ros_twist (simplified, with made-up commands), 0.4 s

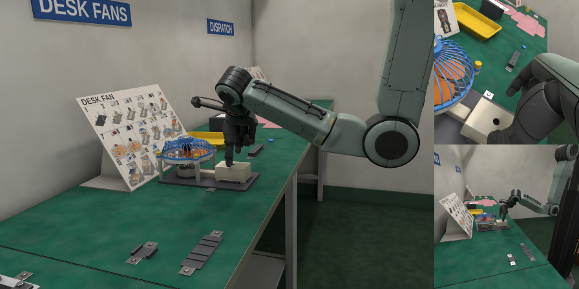R 504 -129 881, 17 -10 -98, 4 -99 11, 46, tips 19 12 149, 19 100 150, 8 53 90, -14 48 80. Base. Camera 180 750 1156, 38 -89 -25, -92 -38 -6

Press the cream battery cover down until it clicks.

twist: {linear: {x: -0.003, y: -0.064, z: -0.004}, angular: {x: 0.18, y: 0.35, z: 0.37}}
gripper: {position: 0.046}
thumb: {thumb_x: 0.000, thumb_y: 0.000, thumb_z: 0.000}
index: {index_x: 0.000, index_y: 0.000, index_z: 0.000}
middle: {middle_x: 0.000, middle_y: 0.000, middle_z: 0.000}
ring: {ring_x: 0.000, ring_y: 0.000, ring_z: 0.000}
cmd_vel: {linear: {x: 0.000, y: 0.000}, angular: {z: 0.000}}
